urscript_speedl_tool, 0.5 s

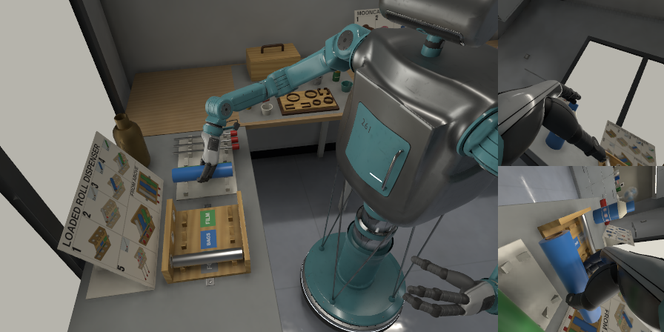R -184 763 735, -49 87 -1, 12 6 -99, 43, tips 15 18 124, 21 75 125, 4 77 125. L 300 597 282, -86 7 50, 48 43 77, 96, tips 15 12 123, 21 -106 124, 4 -106 125. Base. Camera 1660, -3 71 70, 100 4 0

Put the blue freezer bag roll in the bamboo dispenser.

speedl(in_tool([-0.008, 0.213, -0.013, 0.00, 0.00, 0.00]), a=5) # right
rq_move(181) # right
set_thumb([0.000, 0.000, 0.000]) # right
set_index([0.000, 0.000, 0.000]) # right
set_middle([0.000, 0.000, 0.000]) # right
speedl(in_tool([0.000, 0.000, 0.000, 0.00, 0.00, 0.00]), a=5) # left
rq_move(0) # left
set_thumb([0.000, 0.000, 0.000]) # left
set_index([0.000, 0.000, 0.000]) # left
set_middle([0.000, 0.000, 0.000]) # left
set_base([0.000, 0.000, 0.000])
